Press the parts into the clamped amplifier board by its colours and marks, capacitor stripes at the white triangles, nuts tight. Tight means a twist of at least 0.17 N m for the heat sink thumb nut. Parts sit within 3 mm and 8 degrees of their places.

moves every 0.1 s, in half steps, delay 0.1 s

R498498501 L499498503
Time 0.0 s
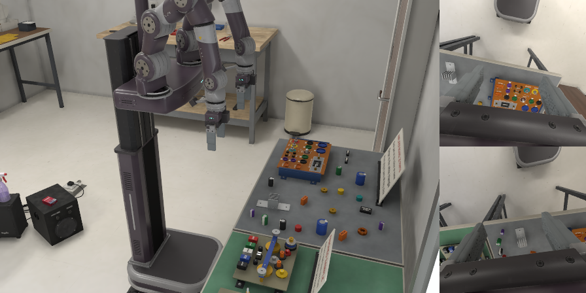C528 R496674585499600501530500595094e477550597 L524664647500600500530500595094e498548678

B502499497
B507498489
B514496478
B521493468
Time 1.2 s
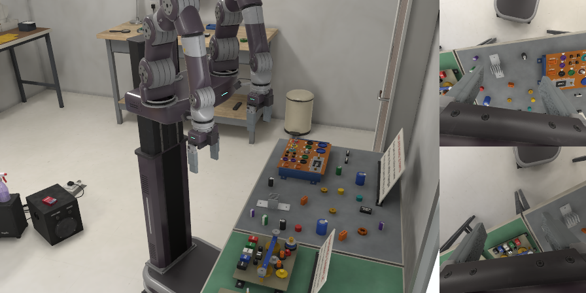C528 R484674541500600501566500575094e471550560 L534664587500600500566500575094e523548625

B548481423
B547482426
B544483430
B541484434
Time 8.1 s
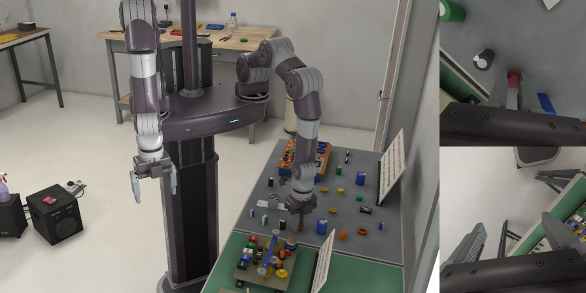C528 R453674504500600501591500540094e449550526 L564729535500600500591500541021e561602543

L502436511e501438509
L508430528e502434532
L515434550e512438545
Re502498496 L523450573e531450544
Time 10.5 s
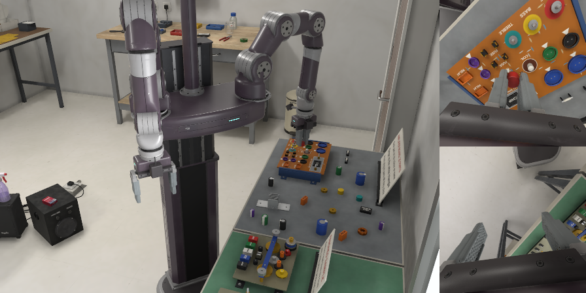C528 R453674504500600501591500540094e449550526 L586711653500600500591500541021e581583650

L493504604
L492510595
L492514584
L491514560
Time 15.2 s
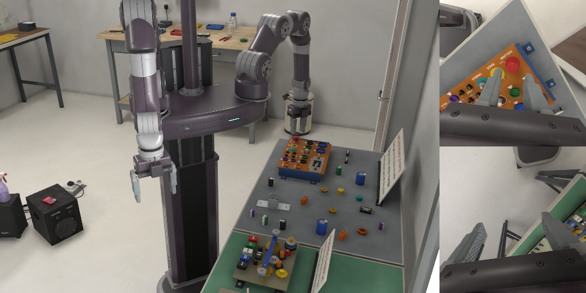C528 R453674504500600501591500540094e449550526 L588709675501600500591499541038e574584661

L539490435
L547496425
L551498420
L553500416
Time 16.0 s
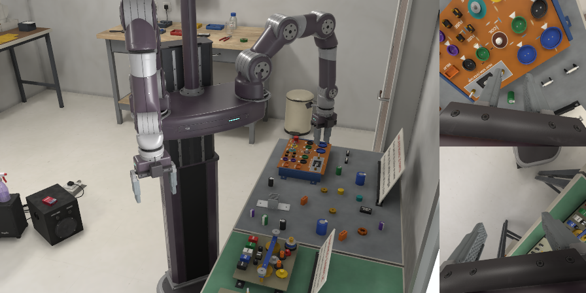C528 R453674504500600501591500540094e449550526 L609709641500600500591500541038e592583635

L551534420
L544542429
L538542440
L525532458
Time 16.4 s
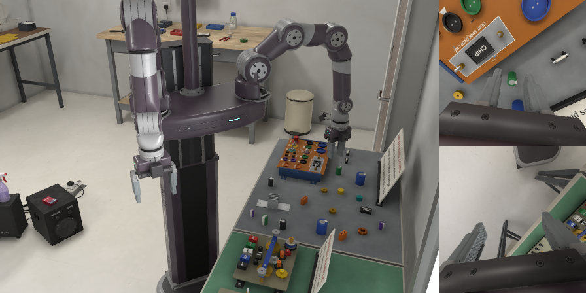C528 R453674504500600501591500540094e449550526 L619717625500600500591500541038e600592622

L514520474
L505508490
hold
hold
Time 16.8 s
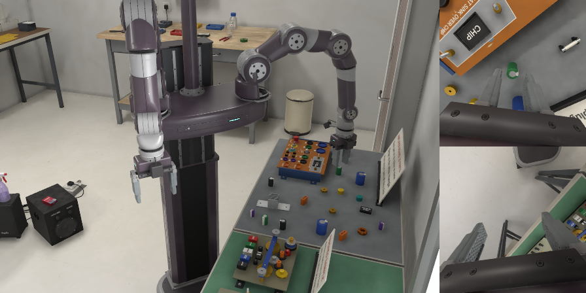C528 R453674504500600501591500540094e449550526 L621720622500600500591500541038e601595620

hold
hold
hold
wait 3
L498508501
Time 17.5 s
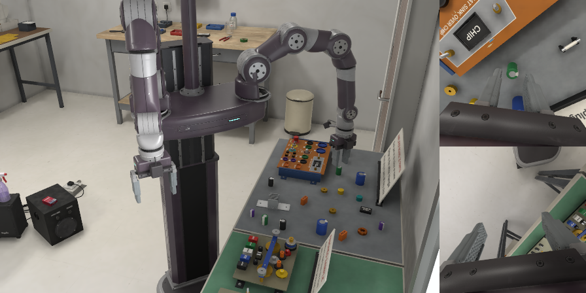C528 R453674504500600501591500540094e449550526 L621720622500600500591500541038e601595620

L497520499
L497532499
L497540499
L498532501
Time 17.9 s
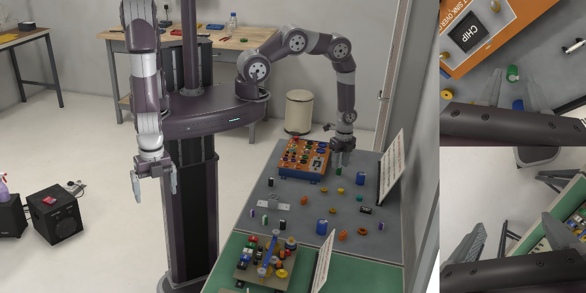C528 R453674504500600501591500540094e449550526 L621726622500600500591500541038e602602620

L498518501
L498506501
hold
hold
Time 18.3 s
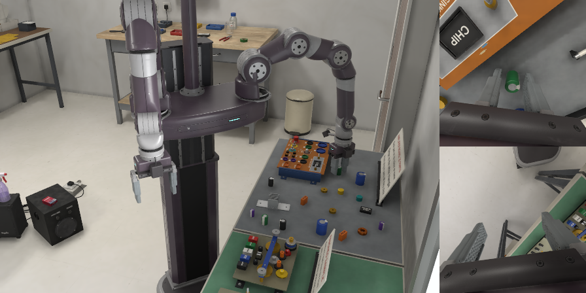C528 R453674504500600501591500540094e449550526 L621730622500600500591500541038e602605620

hold
L497498499500500500462
hold
hold
L498498501
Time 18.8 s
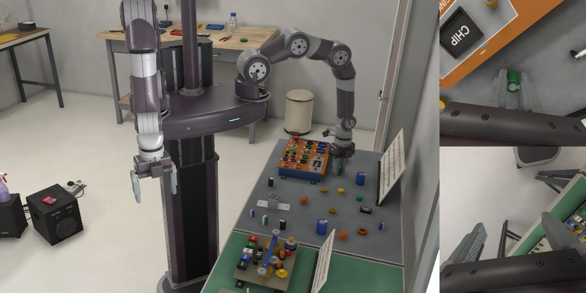C528 R453674504500600501591500540094e449550526 L621730622500600500591500541020e602605620

L498492501
L498482501
L496464505500492500500
L490442514501480502500
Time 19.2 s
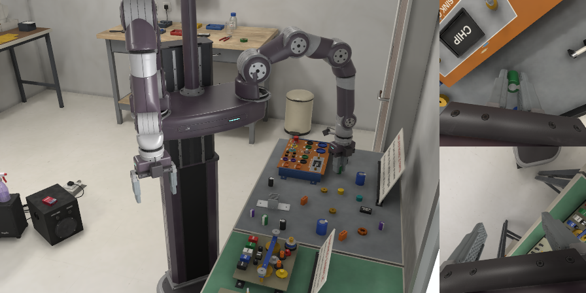C528 R453674504500600501591500540094e449550526 L621726622500600500590500543020e602601620

L482430524501464502500
L475428535500448500500
L472436545500434500500
L468454549501424502500
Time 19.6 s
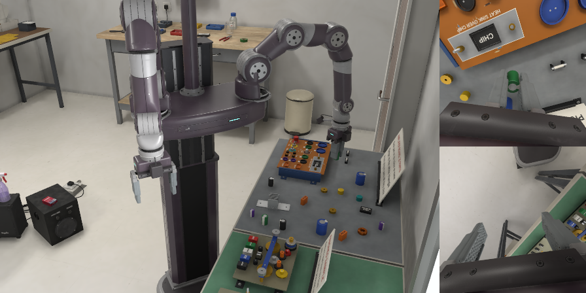C528 R453674504500600501591500540094e449550526 L617711629501600500568499573020e597586625

L467474552499422503500
L467490552500422500500
L467498552500422500500
L469498551501422502500
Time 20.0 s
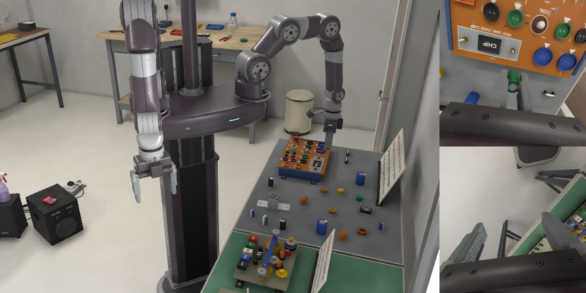C528 R453674504500600501591500540094e449550526 L610708641500600500515500599020e592583635

L469498551501422502500
L469498551500422500500
L469502551502422499500
L469508551503422501500
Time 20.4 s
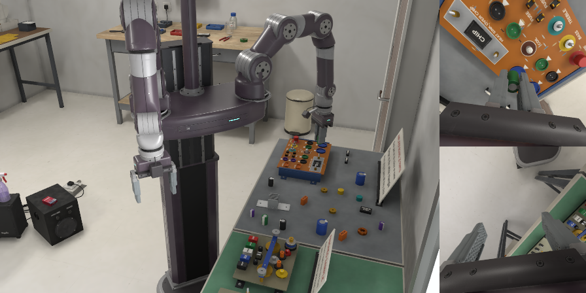C528 R453674504500600501591500540094e449550526 L604709653500600500456500590020e587583644

L469518548501426502500
L473532543500434500500
L478536533500450500500
L485526521502468499500
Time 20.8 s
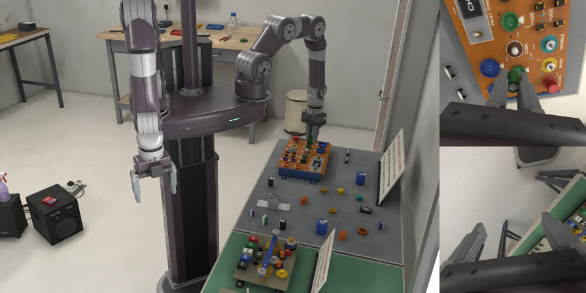C528 R453674504500600501591500540094e449550526 L598715662499600499419500558020e584590652

L492514510502482499500
hold
hold
hold
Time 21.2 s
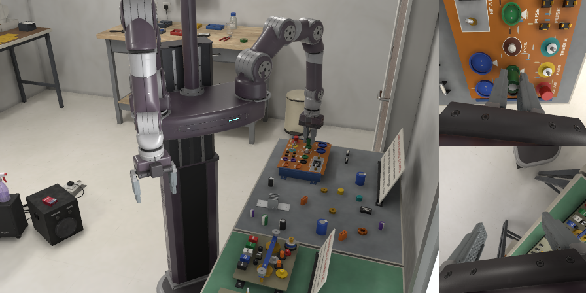C528 R453674504500600501591500540094e449550526 L597717664500600500414500551020e584591653

hold
hold
L497506499
L497512499
L498512501500502500500
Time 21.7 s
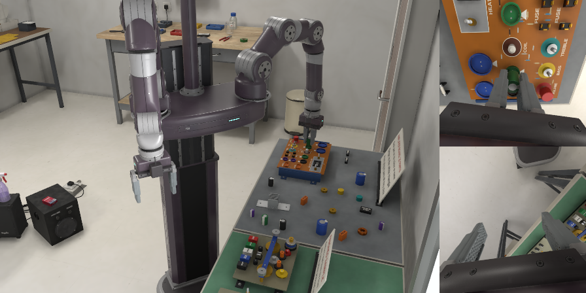C528 R453674504500600501591500540094e449550526 L597719664500600500414500551020e584593653

L498508501
L499508498
L499508498
L497512499
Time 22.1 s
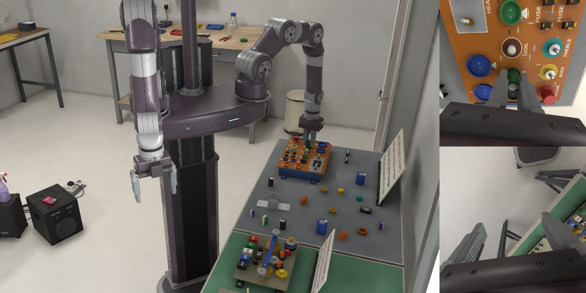C528 R453674504500600501591500540094e449550526 L597721663500600500415500552020e584595654

L498514501
L498516501
L498520501
L498522501
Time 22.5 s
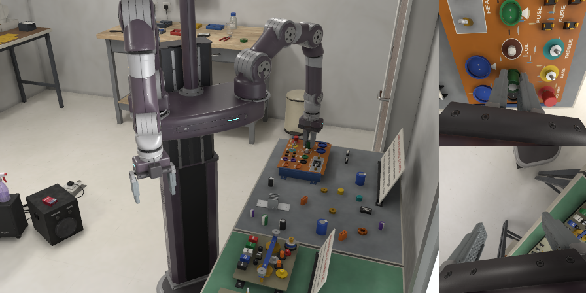C528 R452674504500600501591499540094e449550526 L597721663500600500415500552020e584596654

hold
L497514499
L497506499
L497504499
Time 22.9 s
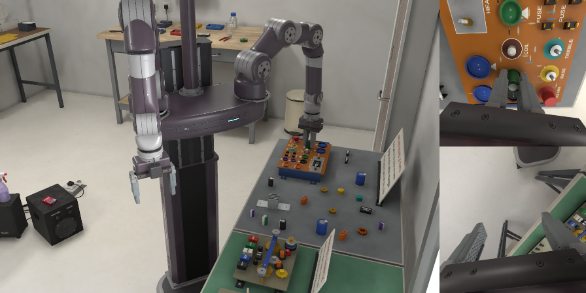C528 R453674504500600501591500540094e449551526 L597721663500600500415500552020e584595654

hold
hold
L498498501500500500500
hold
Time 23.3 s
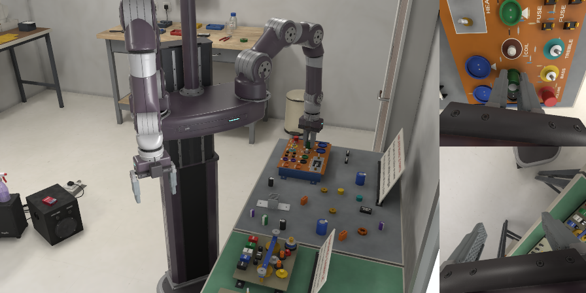C528 R453674504500600501591500540094e449550526 L597721663500600500415500552020e584595654

hold
hold
L497498499
hold
hold
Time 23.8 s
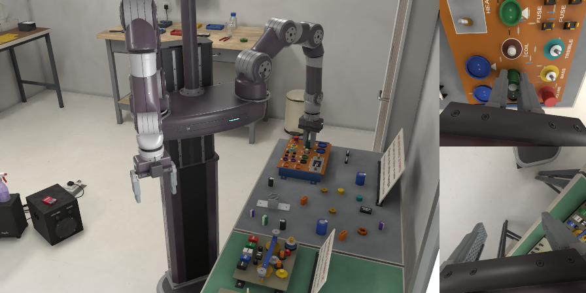C528 R453674504500600501591500540094e449550526 L597721663500600500415500552020e584595654

hold
L497498499500500500518
hold
hold
hold
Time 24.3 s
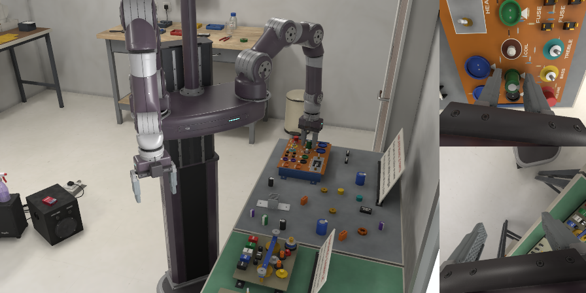C528 R453674504500600501591500540094e449550526 L597721663500600500415500552038e584595654

hold
L500494500
L500488500
L499472498
L498454497
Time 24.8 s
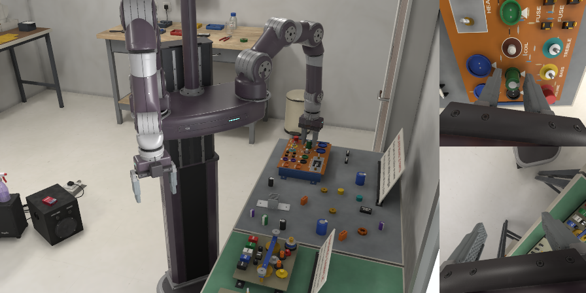C528 R453674504500600501591500540094e449550526 L597718664500600500415500552038e584592653

L499450487
L503458472
L509474451
L516490433
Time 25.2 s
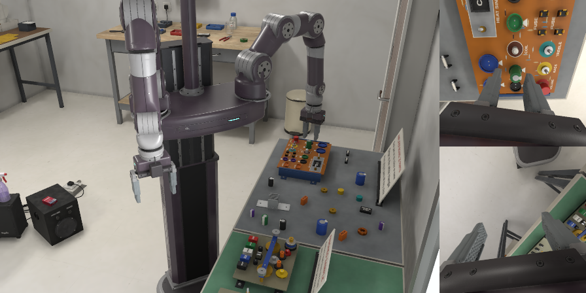C528 R453674504500600501591500540094e449550526 L598709658500600500415500552038e584584648

L519496419
L520498409
L521500403
L521500403
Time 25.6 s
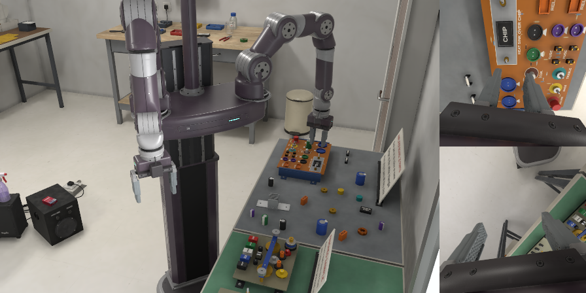C528 R453674504500600501591500540094e449550526 L603709638500600500415500552038e591583634

L521498403
L523498402
L523506402
L522514405
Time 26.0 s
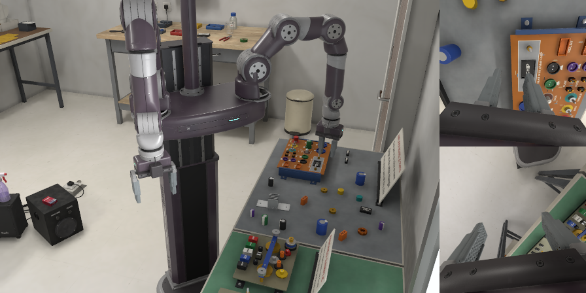C528 R453674504500600501591500540094e449550526 L608710617500600500415500552038e596583616

L522528405
L524542404
L522548412
L518548424
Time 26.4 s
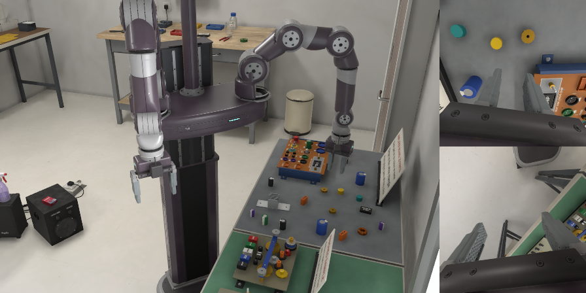C528 R453674504500600501591500540094e449550526 L612718597500600500415500552038e599591599

L512538445
L508524464
L502512482
L498504494
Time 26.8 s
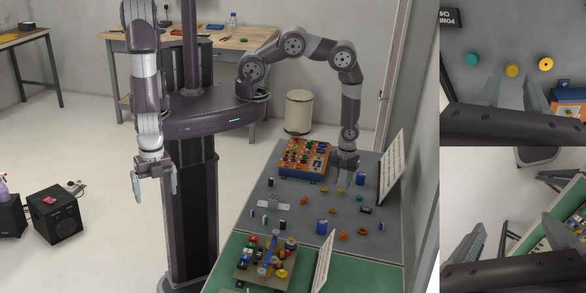C528 R453674504500600501591500540094e449550526 L614724588500600500415500552038e600598592

hold
hold
L498506501
L498514501
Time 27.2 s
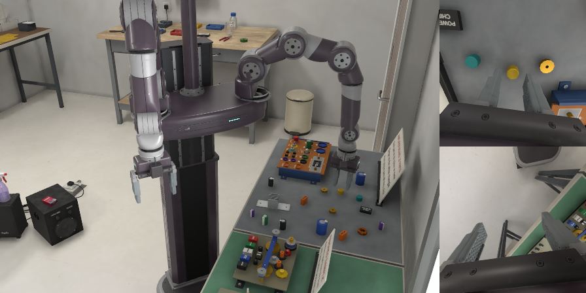C528 R453674504500600501591500540094e449550526 L614725587500600500415500552038e600599592

L498522501
L498526501
L497522502
L498512501
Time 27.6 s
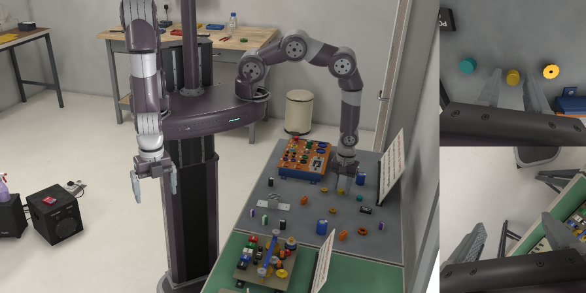C528 R453674504500600501591500540094e449550526 L614731587500600500415500552038e601604591

L498504501
hold
hold
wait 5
L498498504500500500462
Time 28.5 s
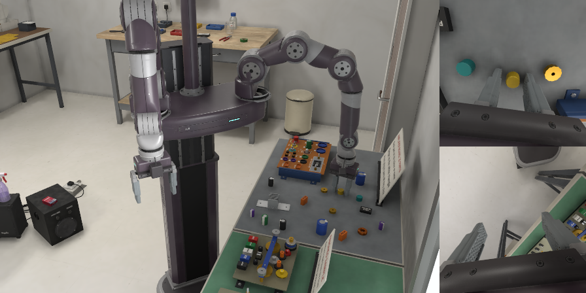C528 R453674504500600501591500540094e449550526 L614732587500600500415500552038e601605591

hold
hold
hold
L498492501
L498484501
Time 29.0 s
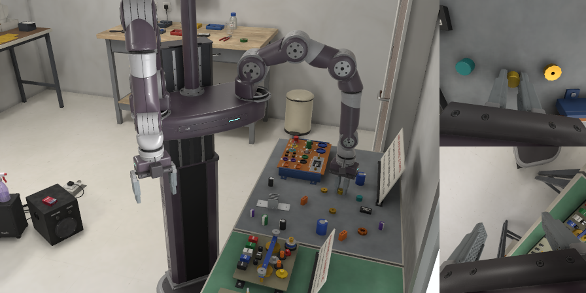C528 R453674504500600501591500540094e449550526 L614731588500600500415500552021e601604592

L495468508
L489450519
L481438536
L474432555
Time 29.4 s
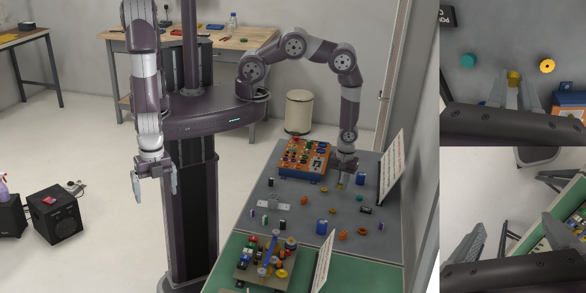C528 R453674504500600501591500540094e449550526 L613723591501600500415501552021e599595595

L468434573
L463446583e477446572
L462462589e472464575
Re498500501 L463478590e467482578
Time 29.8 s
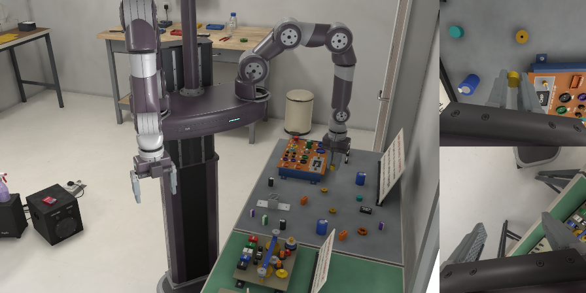C528 R453674504500600501591500540094e449551526 L606711607501600500415501552021e595583610

Re499500498 L463490590e463494579
Re498500497 L463496590e459500576
Re498500497 L464498592e456502576
Re498500497 L464498592e454502573
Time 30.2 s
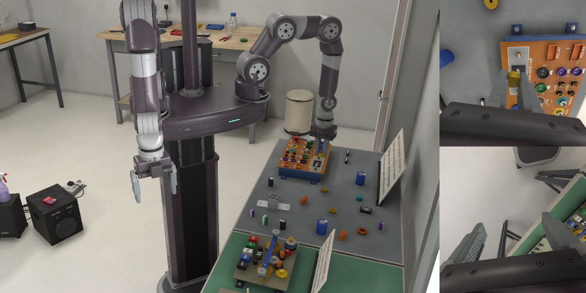C528 R453674504500600501591500540094e449550526 L598709626501600500415500552021e589582627

Re500500496 L464496592e445504566
Re500500496 L464496592e443504563
L464496592e450504563
L463498590e455506563
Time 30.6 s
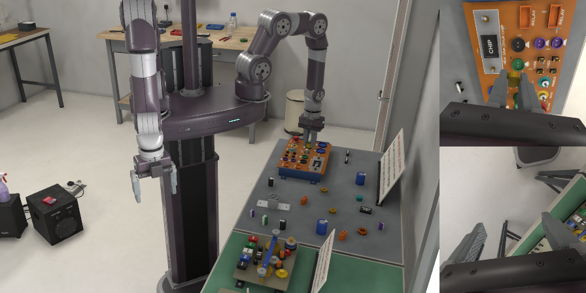C528 R453674504500600501591500540094e449550525 L591709646500600500415500552021e579582642

Re498500501 L465502587e459508558
Re499500498 L467506578e463512550
L472512563501500502500
L482522545
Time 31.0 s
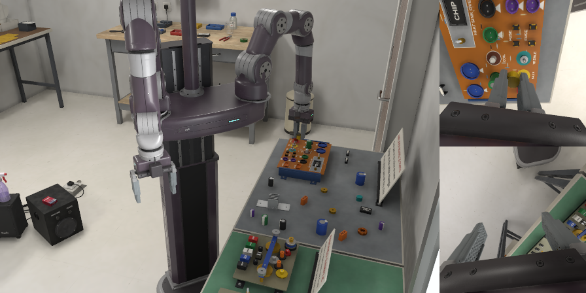C528 R453674504500600501591500540094e450550525 L584710664500600500415501552021e571585653

L489526526
L495520510
L497512502
hold
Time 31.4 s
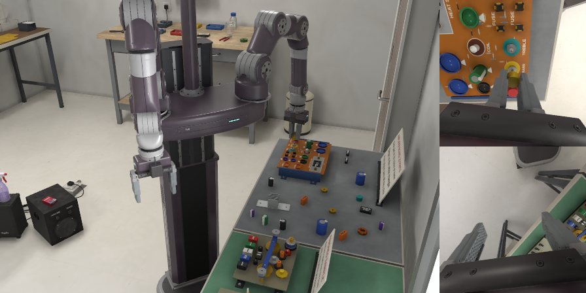C528 R453674504500600501591500540094e450550525 L582715669500600500415500552021e571589656

L499500498
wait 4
L499498498
hold
hold
L499506498
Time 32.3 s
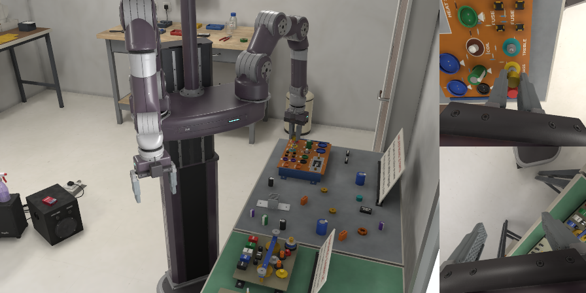C528 R453674504500600501591500540094e450550525 L582715669500600500415500552021e571589656

L501512497
L501512497
L500510500
L497510499
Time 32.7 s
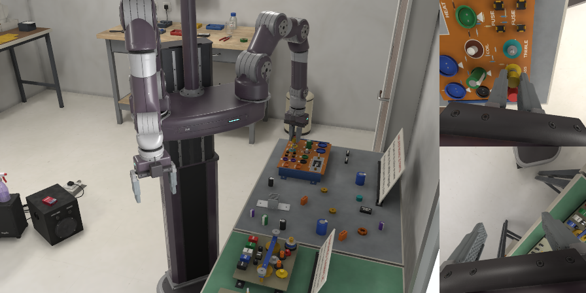C528 R453674504500600501591500540094e450550525 L582718669500600500415500552021e571592657

L497510499
L499510498
L500510500
L500510500
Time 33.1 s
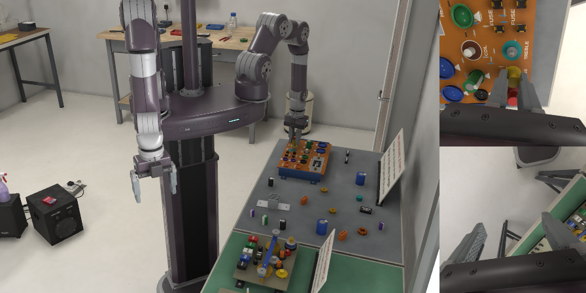C528 R453674504500600501591500540094e450550525 L582720669500600500415500552021e572594657

L500514500
L499518498
L499522498
L499522498
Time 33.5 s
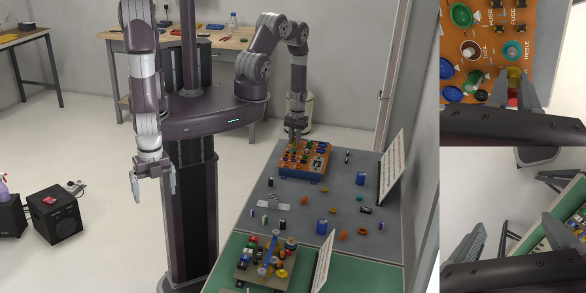C528 R452674504500600501591499540094e450550525 L582721669500600501415500552021e572595657

hold
L499512498
L499502498
hold
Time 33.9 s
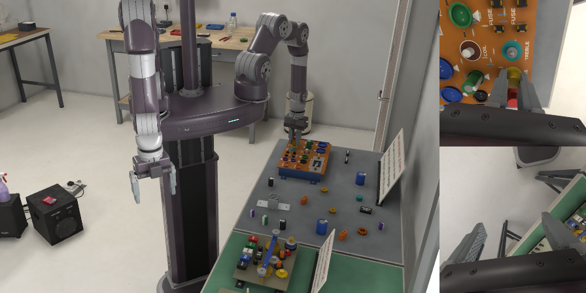C528 R453674504500600501591500540094e450550525 L582721669500600501415500552021e572595657

hold
hold
L499498498500500500500
hold
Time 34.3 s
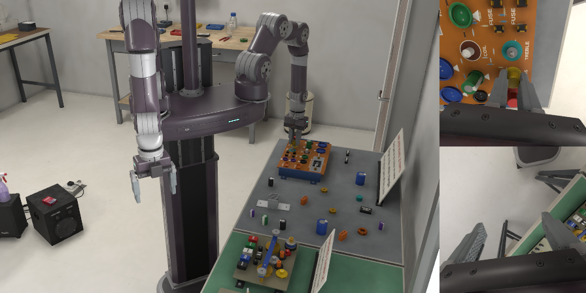C528 R453674504500600501591500540094e450550525 L582721669500600501415500552021e572595657

hold
hold
L499498498500500500517
hold
